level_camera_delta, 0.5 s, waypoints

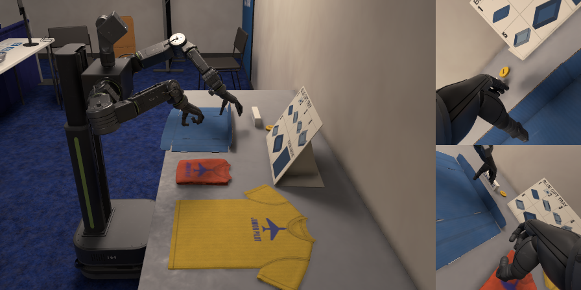R -101 658 1433, 0 100 0, 93 0 37, 20, tips 13 17 90, 14 62 91, 5 37 63, -8 34 56, -18 33 50. L 66 727 1732, 0 100 0, -100 0 6, 81, tips 13 8 104, 18 -86 105, 3 -87 105, -10 -86 103, -24 -86 87. Base. Camera 808, 0 46 89, 100 -1 0

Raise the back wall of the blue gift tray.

R500500500500500500501t500500500i499499500m500500500r500500500l500499500 L476486548500558500499t501502499i500496499m500498500r500497500l500498499 B500500500
